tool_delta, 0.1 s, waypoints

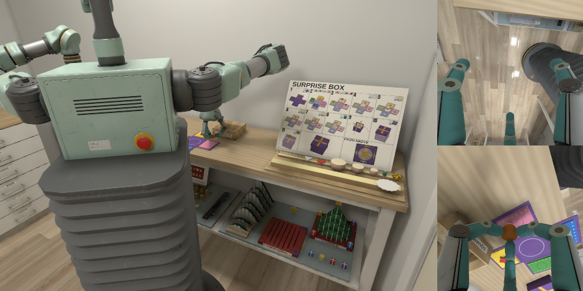R -53 484 1070, -1 100 1, -100 -1 0, 25, tips 0 -22 132, 17 10 132, -17 10 132. L -565 287 1044, 0 100 0, 100 0 9, 142, tips 0 82 147, 71 -41 147, -71 -41 147. Base. Camera 1342, -2 44 90, 100 4 0

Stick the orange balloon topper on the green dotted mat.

R461579501498500472485t500501499i498499499m502499499 L500501500500500500500 B500501501
